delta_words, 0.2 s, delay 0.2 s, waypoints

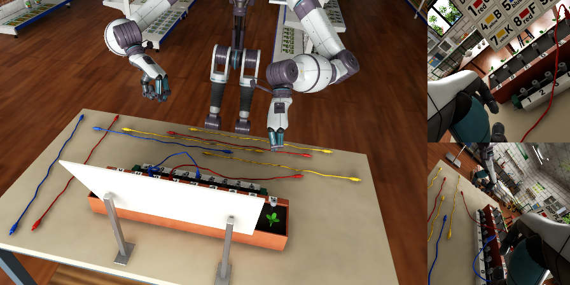R -189 630 928, -1 95 -33, 76 -20 -62, 12, tips 24 35 133, 26 81 135, 9 54 93. L 241 707 790, 11 99 -10, 12 8 99, 9, tips 24 -38 133, 26 -79 135, 8 -54 93. Base. Camera 861, 3 66 75, 100 -4 0

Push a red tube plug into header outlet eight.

R right 14 up 9 away 11 tipnear 6 ccw 5 tipleft 11 open 1t500499500i500500500m500500500 L right 90 down 39 away 2 tipaway 1 ccw 5 tipleft 2 open 1t500500500i500499500m500500500 B500500500
